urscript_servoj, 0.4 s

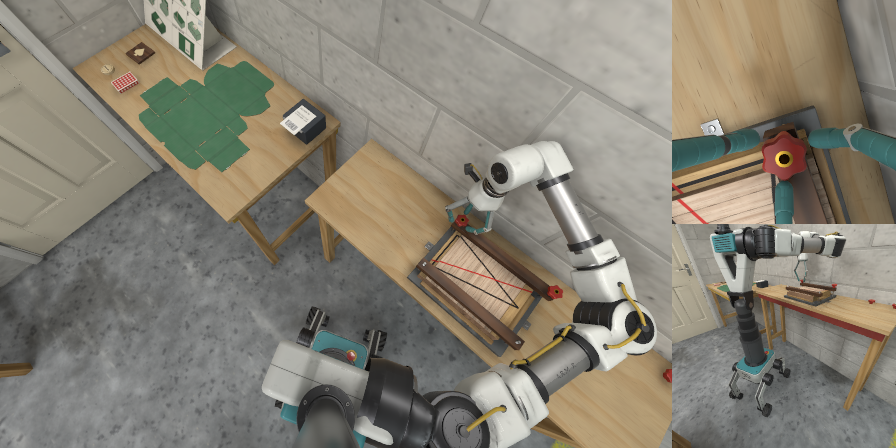R joints 88 49 -73 92 -95 102 -66, 560 -221 924, 0 0 -100, 30 -95 0, 45, tips 0 -29 199, 25 15 199, -25 15 200. Torso joints 288. Base. Head 20 69. Camera 107 11 1787, 34 13 -93, 34 -94 -1
servoj([1.5287, 0.8618, -1.2750, 1.6101, -1.6535, 1.7719, -1.1529])
rq_move(189)
set_thumb([0.000, -0.029, 0.199])
set_index([0.025, 0.015, 0.199])
set_middle([-0.025, 0.015, 0.200])
set_torso([0.288])
set_base([0.000, 0.000, 0.0000])
set_head([0.3419, 1.1965])

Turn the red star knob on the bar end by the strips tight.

servoj([1.5533, 0.8654, -1.3062, 1.6097, -1.6378, 1.7587, -2.1928])
set_middle([-0.025, 0.014, 0.200])
set_torso([0.287])
